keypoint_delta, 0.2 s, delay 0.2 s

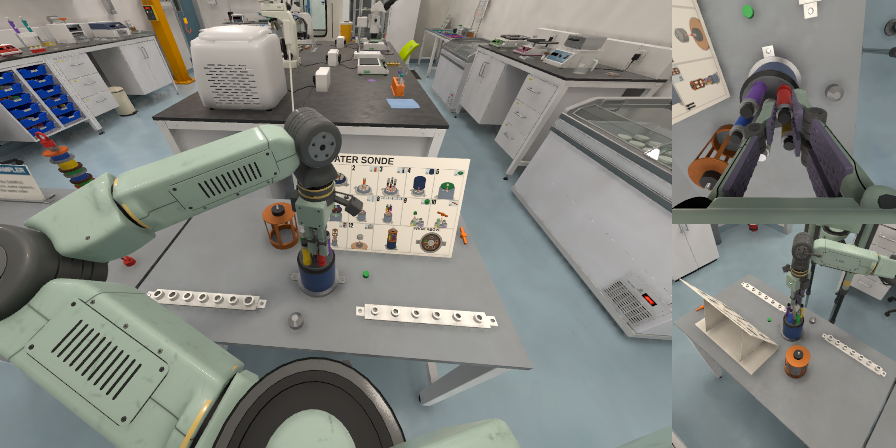R -36 390 327, 0 100 1, -24 0 -97, 16. Base. Camera 582, 0 71 71, 100 0 0

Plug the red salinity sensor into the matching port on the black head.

R500512501497500483504500514 B500500500
